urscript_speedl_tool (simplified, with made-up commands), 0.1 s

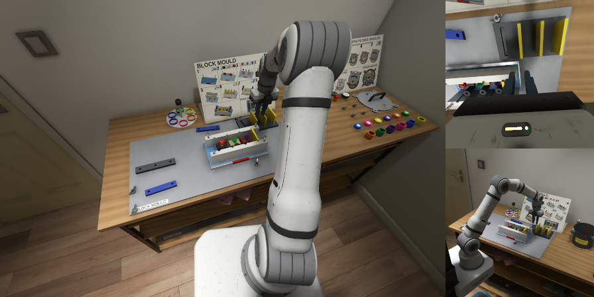R 172 536 649, -1 100 0, 95 1 31, 20. Base. Camera 678, 0 77 63, 100 0 0

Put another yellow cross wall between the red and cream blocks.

speedl(in_tool([0.167, 0.133, 0.049, 0.00, 0.00, 0.00]), a=5)
rq_move(210)
set_base([0.000, 0.000, 0.00])
